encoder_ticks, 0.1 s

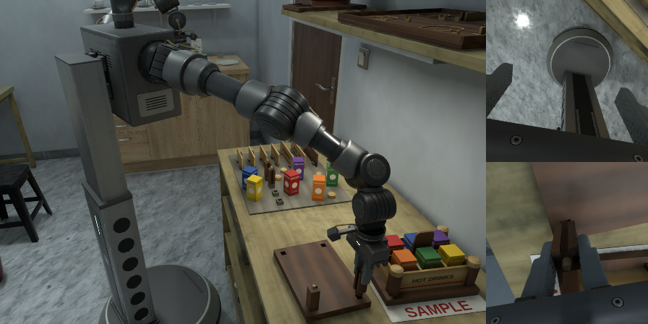R joints 62 78 -117 39 -44 35 91, 242 -840 100, 0 0 -100, 40 92 0, 23. L joints 136 29 -111 144 -59 26 -155, 338 189 421, 0 0 -100, 0 -100 0, 110. Torso joints 868. Base. Camera -393 -1201 770, 53 71 -46, 79 -61 -2
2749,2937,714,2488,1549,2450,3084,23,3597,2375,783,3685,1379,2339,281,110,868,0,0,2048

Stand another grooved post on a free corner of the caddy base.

2720,2925,719,2475,1573,2462,3100,0,3597,2375,783,3685,1379,2339,281,110,868,0,0,2048
